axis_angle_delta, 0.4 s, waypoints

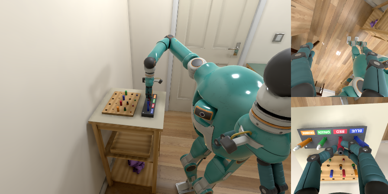R 318 -334 958, 1 0 -100, 39 92 0, 7, tips 0 -13 146, 12 11 147, -12 12 146. L 318 371 1203, 0 0 -100, 0 -100 0, 126, tips 0 75 145, 12 -74 147, -12 -74 147. Base. Camera 562 499 1525, -21 -81 -55, -97 26 -1

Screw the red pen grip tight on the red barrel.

right position: 0.2 0.0 0.0; rotation: 0.00 0.00 1.00 33.3; gripper: 1.2; thumb: 0.0 -0.3 0.0; index: 0.0 0.3 0.0; middle: 0.0 0.3 0.0
left position: 0.0 0.0 0.0; rotation: 1.00 -0.01 -0.04 0.1
base: 0.0 0.0 0.0
